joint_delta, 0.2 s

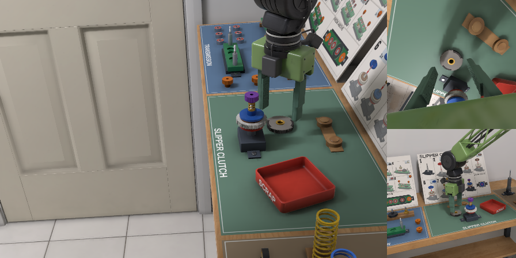R joints -8 53 72 0 55 168, 1030 135 40, 0 0 -100, 34 -94 0, 67. Torso joints 568. Camera 512 -548 534, 36 77 -53, 89 -46 -6

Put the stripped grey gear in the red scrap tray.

R500503499500496500500
